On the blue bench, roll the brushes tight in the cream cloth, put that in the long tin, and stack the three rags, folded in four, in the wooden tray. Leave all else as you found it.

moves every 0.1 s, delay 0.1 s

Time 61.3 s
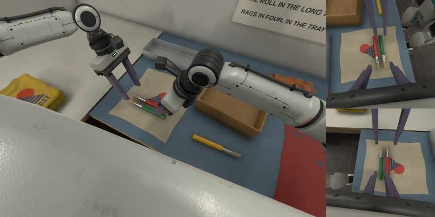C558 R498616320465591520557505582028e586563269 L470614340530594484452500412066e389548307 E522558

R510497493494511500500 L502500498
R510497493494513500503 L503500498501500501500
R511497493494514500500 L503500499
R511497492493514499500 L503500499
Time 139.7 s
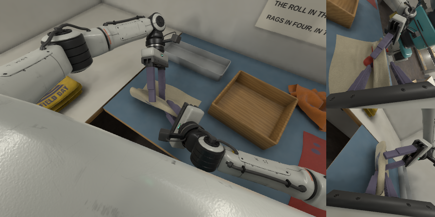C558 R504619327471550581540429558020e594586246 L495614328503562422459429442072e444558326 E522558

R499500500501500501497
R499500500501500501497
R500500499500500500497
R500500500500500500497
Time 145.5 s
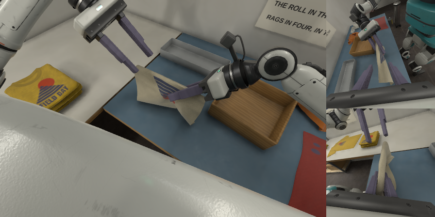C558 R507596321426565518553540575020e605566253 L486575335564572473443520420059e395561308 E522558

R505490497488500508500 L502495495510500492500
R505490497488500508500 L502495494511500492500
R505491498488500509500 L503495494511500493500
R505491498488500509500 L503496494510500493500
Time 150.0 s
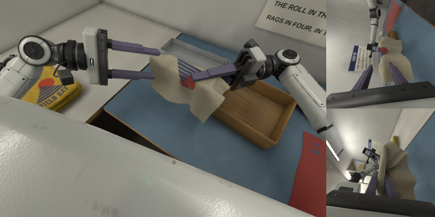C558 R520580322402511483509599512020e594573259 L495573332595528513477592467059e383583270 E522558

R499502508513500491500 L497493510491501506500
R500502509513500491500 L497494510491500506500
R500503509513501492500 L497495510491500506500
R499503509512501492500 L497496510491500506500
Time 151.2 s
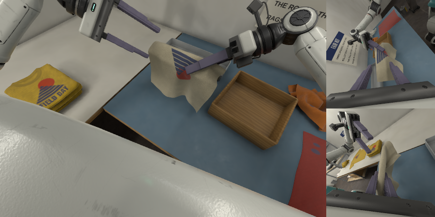C558 R519584336415553502543566562020e597562263 L493567347583556496455563436065e389564301 E522558

R499502513511501493500 L501499515493499505500
R499502512512501493500 L501499514493499506500
R499503511512500492500 L501498513493499506503
R500503511511500492500 L502498512493499506500
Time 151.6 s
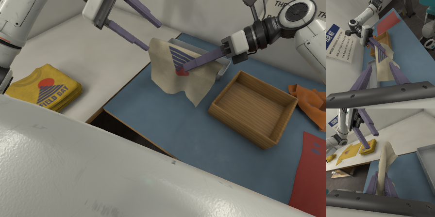C558 R518585342422562513551548572020e597559264 L493566354578562490450551430065e398562310 E522558

R499503510511500493500 L501499511493499506504
R499504508511500493500 L501499510493499507500
R500505507511500492500 L501499508493499507500
R500505505512500492500 L501500505493500507500
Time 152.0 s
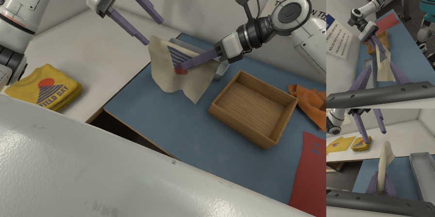C558 R518587346432568525556526579020e598557264 L494566359570569482446535423069e408557318 E522558

R500505502512500493500 L500500503492500507500
R500507500512500492500 L500502501492499508500
R499508498512500492500 L501504500491499509504
R497511496512500491500 L501507498491499510500
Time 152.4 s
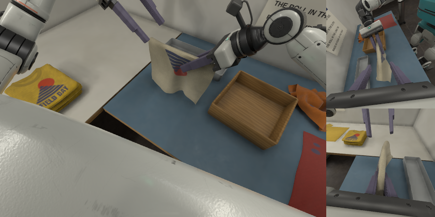C558 R518590347440570537557506582020e601558262 L494566359563573474444520420069e414554322 E522558

R497513495513500491500 L501511497491500511506e514486508
R496513494513500491500 L501514496491500512500e513485507
R495514493512500492500 L502515496491500512500e516487507
R494515492512499492500e503507494 L502516495491500512500e516488506
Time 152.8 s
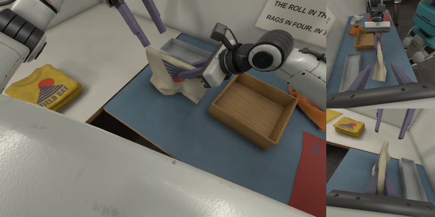C558 R516595344450570551557482580020e603560258 L494571358550579463442498418075e421548325 E522558

R495515492512500492500 L501517495491500511503e516488506
R495514492510500493500 L501516495492500510500e517489506
R495512493509500494500 L501516495492501509500e518492504
R495511493508500494500 L501515494493501509500e518493504
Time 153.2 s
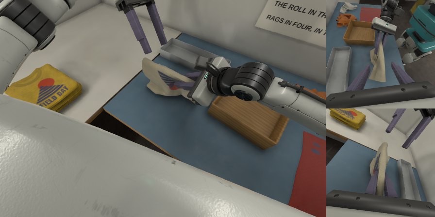C558 R514602341457566562553463576020e604564256 L495579356536580452444478420078e429543328 E522558

R495510493507500495500 L501514494493500508500e516494503
R495510493507500495500 L501514494493500507500
R495510493507500496500 L500514493493501507500
R496510493507500496500 L500515492494501508500e518499502
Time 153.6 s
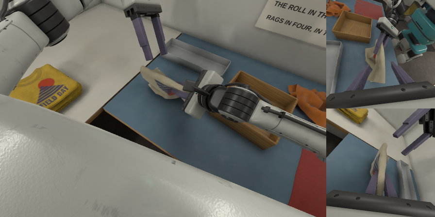C558 R512607338463561570550450571020e602570253 L495585353526578443447462424078e437541329 E522558

R496509493506500496500 L500514492494501507500e517495502
R495509493506500496500 L500514491494501507500e517494501
R494509493506500496500 L500514491494501507500e517495499
R494509492505500496500 L499515491494501506500e516498498
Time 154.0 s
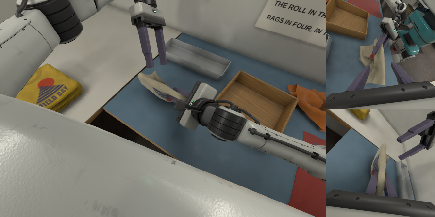C558 R510611334467556576546440565020e600576251 L495592349516574435451449430078e444540329 E522558

R495509492505500496500 L499514490494501505500e517498499
R495508493505500497500 L499515489494501505500e515501497
R495508492504500498500 L499515489495501506500e515503497
R495508492503500498500 L498516488495501505500e513506499
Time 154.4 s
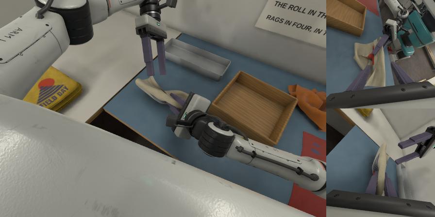C558 R507615331470552580543432560020e596583247 L495599344508568427455437436078e454540328 E522558

R495507492503500498500 L498515488495501504500e510506498
R494506492 L498516487495501504500e507509497
R494505492501500499500 L499515488496500504500e504509498
R496503495 L499509493
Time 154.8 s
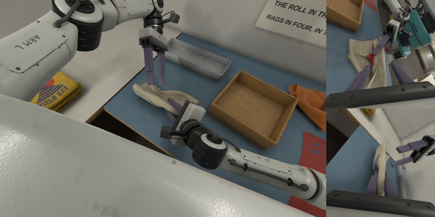C558 R505618328471550581541430558020e595586246 L494605339504563423458431441078e457543327 E522558

hold
L500500500500500500500
hold
hold
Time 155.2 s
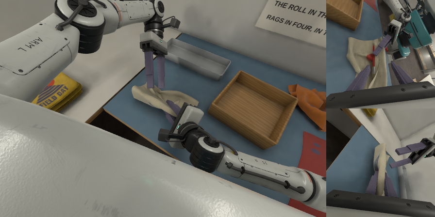C558 R504619327471550582541429558020e594587245 L494607338503563422459430442078e457544327 E522558

hold
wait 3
L501505498500500500504
L503510497500500500506
L503511496
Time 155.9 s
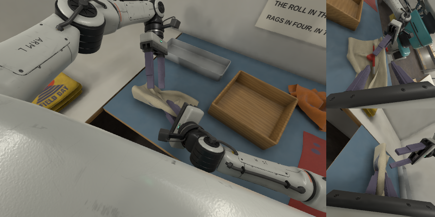C558 R504619327471550582541429558020e594587245 L494607337503563422459430442078e457544327 E522558

L503510496
L502510495
L502509494
L501507494
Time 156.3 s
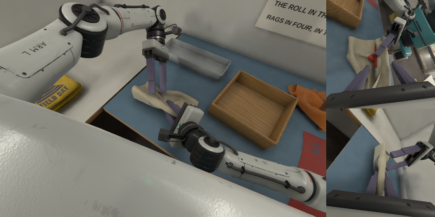C558 R504619327471550582541429558020e594587245 L495612335503562422459430442084e457547327 E522558

L501507493
L501507492
L500506492
L500505491
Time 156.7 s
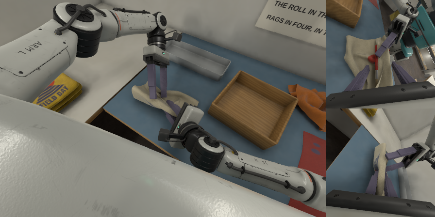C558 R504619327471550582541429558020e594587245 L496616332503562422459429442084e454547327 E522558

L500504490
L500502494
hold
L500500500
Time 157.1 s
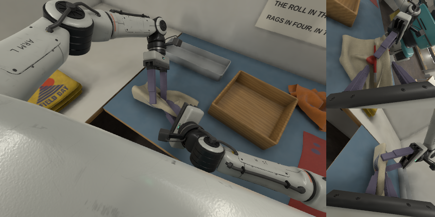C558 R504619327471550582541429558020e594587245 L496617329503563422459430442084e450546328 E522558

hold
L500500499500500500497
L499499499500500500496
L499498499
L499498499500500500497
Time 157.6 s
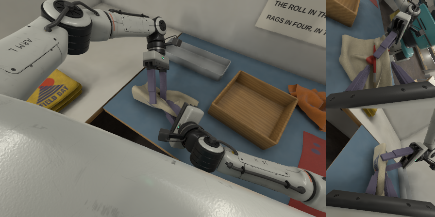C558 R504619327471550582541429558020e594587245 L496617328503563422459430442080e449545328 E522558

hold
L499499499500500500497
L499498498
L500498499500500500497
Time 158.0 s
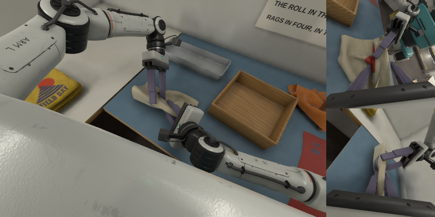C558 R504619327471550582541429558020e594587245 L495616328503563422459430442074e448544328 E522558

hold
L500500500500500500497
hold
L500500500500500500497
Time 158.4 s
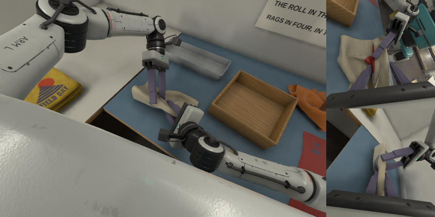C558 R504619327471550582541429558020e594587245 L495616328503563422459430442068e448544328 E522558

hold
L500500500500500500497
hold
L500500500500500500497
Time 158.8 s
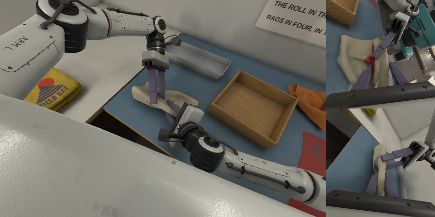C558 R504618327471550582541429558020e594587245 L495616328503563422459430442062e448544328 E522558

hold
L500500500500500500497
hold
L500500500500500500497
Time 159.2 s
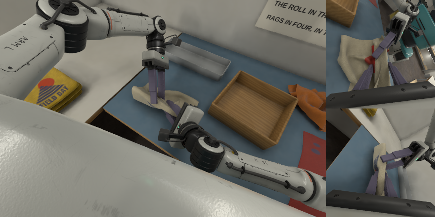C558 R504619327471550582541429558020e594587245 L495616328503563422459430442056e448544328 E522558

hold
L500500500500500500497
hold
L500501500
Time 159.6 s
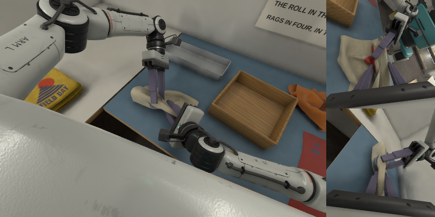C558 R504619327471550582541429558020e594587245 L495616328502562422459429442053e448545328 E522558

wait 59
R500499500500500500510
hold
R500499500501500500524
hold
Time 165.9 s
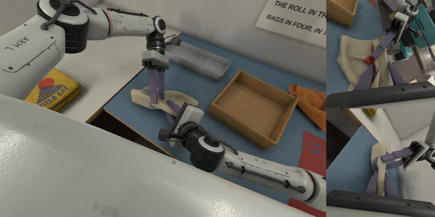C558 R504619327471550582540429558022e594587245 L495616328503562422459429443053e448545328 E522558

hold
hold
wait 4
R500501500
R501501500
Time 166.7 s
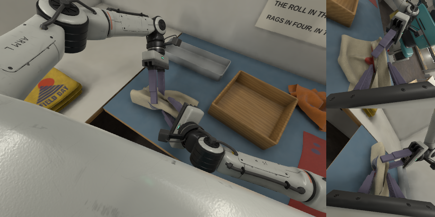C558 R504618327471550582540429557044e594587245 L495616328503563422459430442053e448544328 E522558

hold
hold
hold
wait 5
R501496491
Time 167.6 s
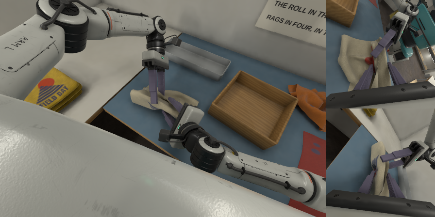C558 R504619327471550582540429557044e594587245 L495616328503563422459430442053e448544328 E522558

R503492482500500500503
R504490479
R504490481
R504491482
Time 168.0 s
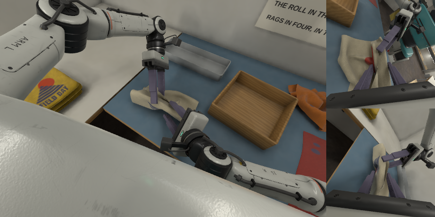C558 R506615318471550582540429557047e597587241 L495616328503563422459430442053e448544328 E522558

R504491483e507497495
R505491484
R505492486
R505493487
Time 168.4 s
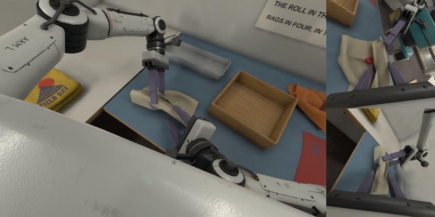C558 R508611311471550582540429557047e600587239 L495616328503563422459430442053e448545328 E522558

R506492488500500500503
R507492490
R507493492499500500500
R508493494498500501500 L500500500501500499500
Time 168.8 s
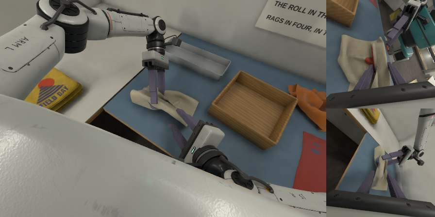C558 R510608307471550582541429558047e602586236 L495616328503563422459430442053e448545328 E522558

R509493495497501501500 L499501499503500498500
R508493496495501502500 L498501498505500497500
R508493496493502503500 L498502497507500495500
R508493496491502503500 L498503497509500494500
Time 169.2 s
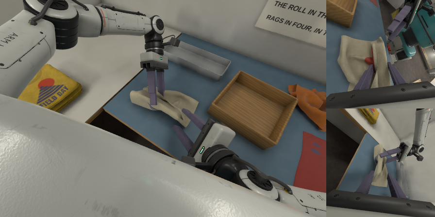C558 R514605305471554579543434562050e606583235 L495617327505567426456435438053e443542329 E522558

R508494496490502504500 L497503497510500493500
R508494496489502504500 L497503496511500492500e470485498
R508495497488502504500 L497503496511500492500
R507496498489502503500 L497503496510500493500
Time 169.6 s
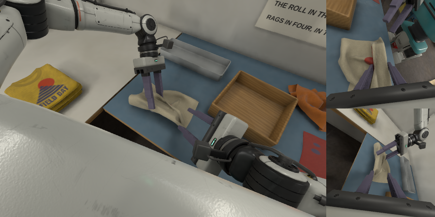C558 R518601303469566569550450571050e609576238 L493619325514578439449453428053e427535328 E522558

R507497498489502502500 L498504497509500493500
R507497498490502502500 L498504497508500493500
R508498499490502502497 L498504497508500494500
R508499501490502501500 L498505497508500495500
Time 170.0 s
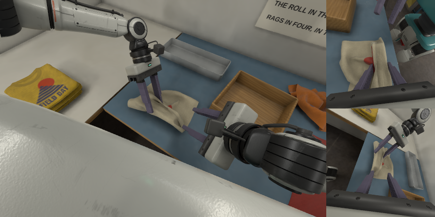C558 R521600302469574560553461576050e611573240 L492620324522583449445467423053e419533326 E522558

R509499502490502501500 L498506498508500495500
R509498503490502501500e503486507 L498506498508500494500
R510499503489502500495 L498506497508500494500
R510499504489501500500 L498507498508500494500
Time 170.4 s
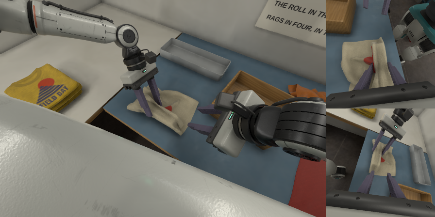C558 R525600303469582548556475579045e612568243 L492623323529587460443482420053e410533323 E522558

R509499505489501500500 L499508498507500494500e486499492
R509500506489501499500 L498508497507500495500
R509500506490501499500 L498507498507500495500
R506499504494501500500 L499504499504500497500
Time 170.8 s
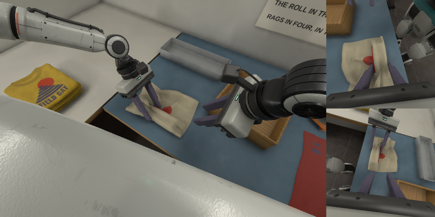C558 R529599305470589534557488581045e612563247 L491626322537588471442497418053e404532319 E522558

hold
hold
L500500500500500500500
hold
hold
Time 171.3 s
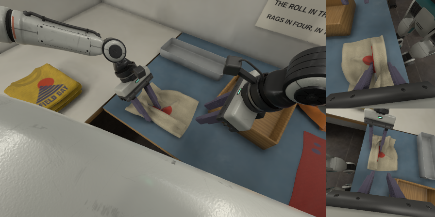C558 R530599306470590531558491581045e612562248 L491627322538588473442500418053e402533318 E522558

hold
R499500500
hold
hold
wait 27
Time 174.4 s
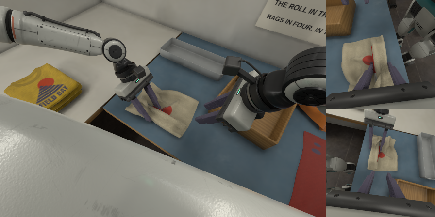C558 R530599306470590531558491581045e611562248 L491627322538588473442500418053e402533318 E522558

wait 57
L500500500500500500513
hold
hold
hold
hold
